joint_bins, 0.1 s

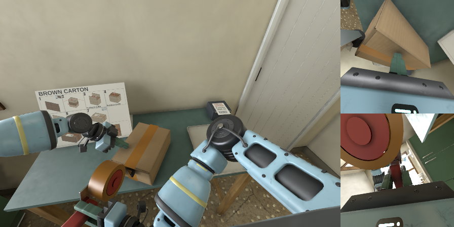R joints 86 -4 -128 116 139 71 -133, 263 200 189, 46 89 0, -31 17 -94, 22. L joints 97 40 -109 87 118 -41 -53, 515 125 120, 8 -59 -81, 99 11 2, 0. Torso joints 506. Base. Head -9 40. Camera 112 -13 620, 76 -11 -64, -15 -99 0

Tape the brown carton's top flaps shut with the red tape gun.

120 131 129 123 122 123 127 0 127 128 128 127 128 128 128 1 129 128 128 128 128 128
